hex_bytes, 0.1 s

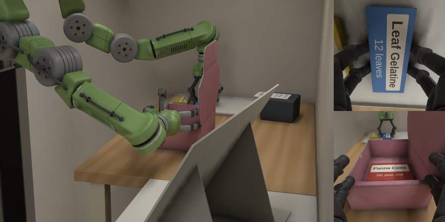R 18 365 1341, 27 10 96, 96 0 -27, 112, tips 18 -65 147, 18 64 147, -18 64 147, -18 -64 147. L 143 445 1856, 0 100 0, 97 0 -23, 53, tips 19 35 147, 18 -34 147, -18 -34 147, -18 34 146. Base. Camera 464, 0 25 97, 100 0 0

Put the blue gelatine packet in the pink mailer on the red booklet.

8008008008008008001B58008008008008008008008008008008008007FB8027CB800800800B47800800800800800800800800800800800800800800800
